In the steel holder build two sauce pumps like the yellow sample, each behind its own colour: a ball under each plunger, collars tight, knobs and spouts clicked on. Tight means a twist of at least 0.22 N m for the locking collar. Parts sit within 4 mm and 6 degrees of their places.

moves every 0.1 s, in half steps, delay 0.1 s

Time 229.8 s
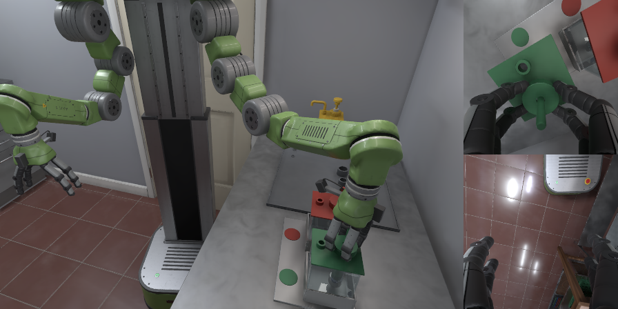C531 R368620406500600500600500496126t518426647i518574647m482574647r482426647e387586476 L563622356500600500572500570031t520523645i518476645m482475646r482523646e522571421

L497504503500578500500
L497504503500596500500
L497504503500606500500
L497504503500610500500
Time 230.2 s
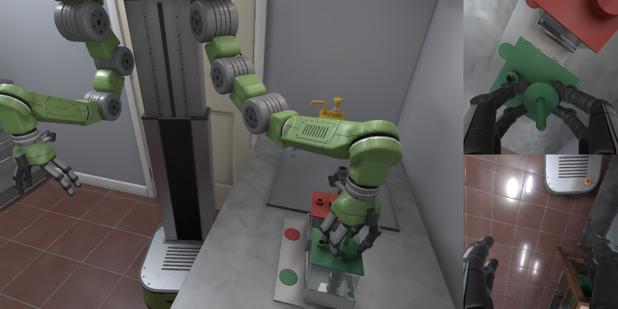C531 R368620406500600500600500496126t518426647i518574647m482574647r482426647e387586476 L563623356500600500598500520031t520523645i518476645m482475646r482523646e522571421

L497504503500610500500
L497504503501610502500
L499504503501610502500
L497504503500610500500
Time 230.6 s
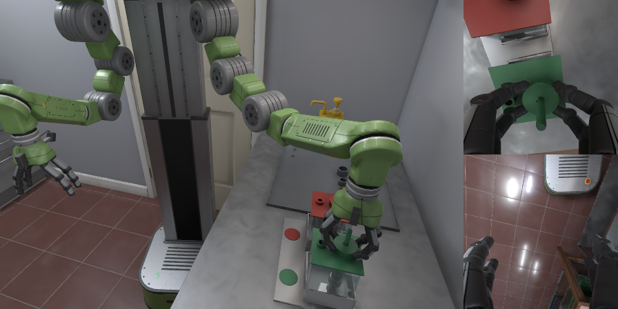C531 R368620406500600500600500496126t518426647i518574647m482574647r482426647e387586475 L563623356500600500584500445031t520523645i518476645m482475646r482523646e522569421

L497504503500608500500
L497504503500608500500
L497504503501608502500
L497504503501608502500
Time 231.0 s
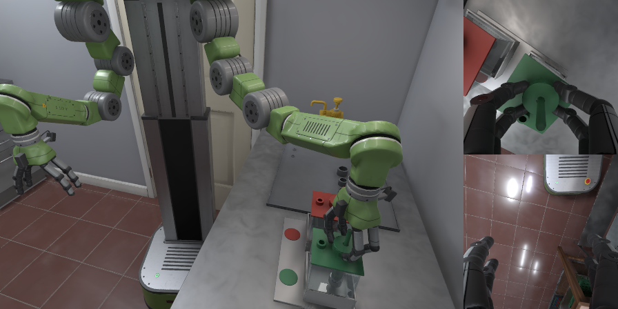C531 R368620406500600500600500496126t518426647i518574647m482574647r482426647e387586475 L563623356500600500522500402031t520523645i518477645m482475646r482523645e522567421

L497504503500598500500
L497504503500582500500
L497502503500552500500
hold
